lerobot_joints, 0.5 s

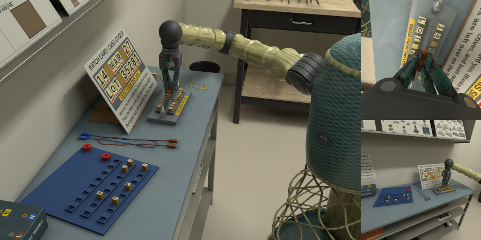R joints 149 99 53 123 96 113 -16, 470 -565 98, 0 0 -100, 69 -72 0, 12. Torso joints 450. Base. Camera 1295 830 939, -45 -72 -52, -85 53 1
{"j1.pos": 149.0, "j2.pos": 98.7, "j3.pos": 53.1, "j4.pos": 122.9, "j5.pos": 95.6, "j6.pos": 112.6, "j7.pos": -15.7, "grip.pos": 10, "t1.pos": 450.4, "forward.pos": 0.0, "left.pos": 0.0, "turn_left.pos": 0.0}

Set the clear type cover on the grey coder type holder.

{"j1.pos": 143.7, "j2.pos": 98.6, "j3.pos": 56.7, "j4.pos": 123.2, "j5.pos": 95.2, "j6.pos": 110.7, "j7.pos": -16.0, "grip.pos": 0, "t1.pos": 447.9, "forward.pos": 0.0, "left.pos": 0.0, "turn_left.pos": 0.0}
